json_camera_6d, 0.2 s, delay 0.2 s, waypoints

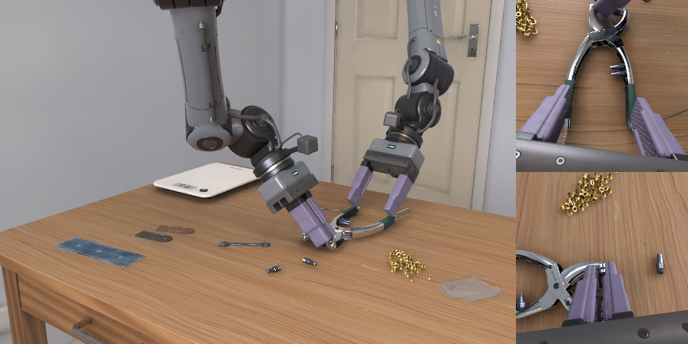R 106 103 903, 57 82 -9, -52 28 -81, 10. L 211 56 1020, -48 84 -25, -70 -19 69, 72. Base. Camera 366, -1 -96 -27
{"right": {"position": [0.106, 0.103, 0.903], "rotation": [0.634, -0.507, -0.584, -0.522, 0.276, -0.807], "gripper": 0.010}, "left": {"position": [0.211, 0.056, 1.020], "rotation": [-0.535, -0.508, -0.675, -0.696, -0.187, 0.693], "gripper": 0.072}, "base": [0.000, 0.000, 0.000]}

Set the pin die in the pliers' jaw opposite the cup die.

{"right": {"position": [0.105, 0.104, 0.900], "rotation": [0.566, -0.465, -0.681, -0.510, 0.452, -0.732], "gripper": 0.000}, "left": {"position": [0.210, 0.066, 1.029], "rotation": [-0.543, -0.489, -0.683, -0.700, -0.186, 0.689], "gripper": 0.072}, "base": [0.000, 0.001, 0.000]}
